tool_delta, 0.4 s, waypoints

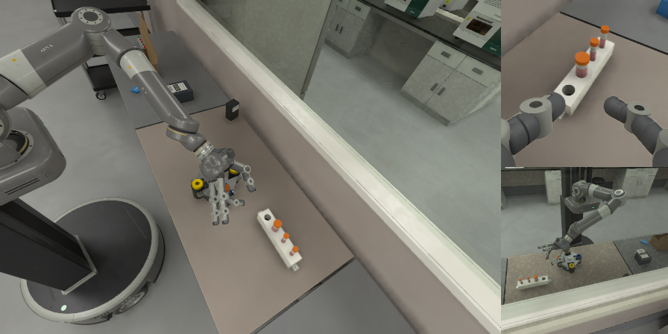R 49 631 372, 71 54 -44, -52 -1 -85, 38, tips 0 -32 175, 30 122 159, 0 30 178, -30 123 159. Camera 788, 9 79 60, 99 -11 0

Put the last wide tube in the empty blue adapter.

R543495624492500505501t500499500i500502498m500499500r500502498
